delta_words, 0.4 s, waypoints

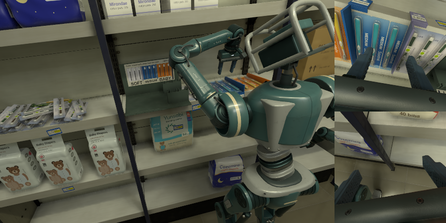R 729 803 889, -34 77 55, 85 0 53, 110. L 294 303 956, -6 95 30, -98 0 -20, 60. Base. Camera 1595, -5 48 88, 100 9 0

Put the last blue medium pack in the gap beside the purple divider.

R right 0 L right 2 up 5 near 8 tipaway 1 B500500500
